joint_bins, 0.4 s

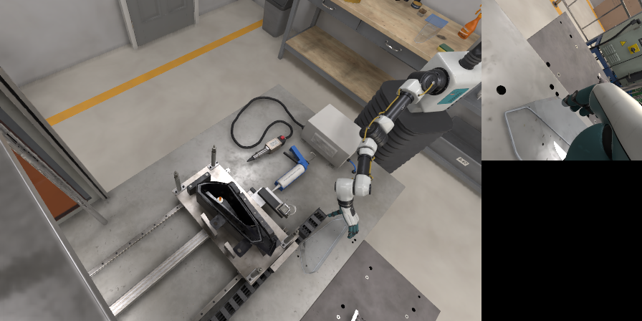R joints 44 48 43 65 -70 -79, 519 -620 52, 15 -21 -97, 80 60 0, 96, tips 15 -12 123, 21 105 125, 4 107 125, -12 107 122, -28 105 102. Torso joints 336. Base. Camera 754 -1271 1182, -48 19 -86, 18 98 11

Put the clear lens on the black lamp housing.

128 128 128 128 128 128 244 128 132 129 128 123 129 128 124 128 128 124 128 128 126 129 128 128 128 128
